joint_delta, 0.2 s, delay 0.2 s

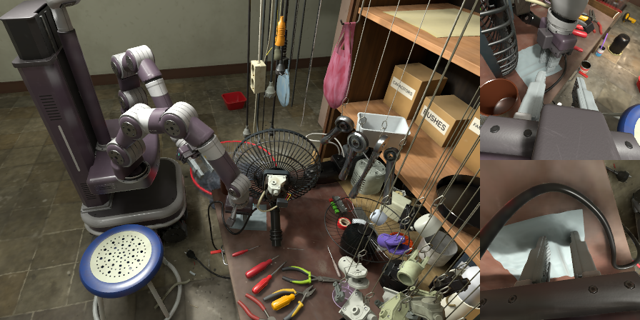R joints 34 33 30 81 18 40 -118, 433 -384 16, 6 19 -98, -94 34 1, 30. L joints -59 3 51 95 -3 -33 2, 329 -263 166, 44 -78 -45, -87 -50 0, 40. Torso joints 176. Camera 281 -1108 915, 16 75 -64, 98 -20 0

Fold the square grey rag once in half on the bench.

R510490495500501519473490
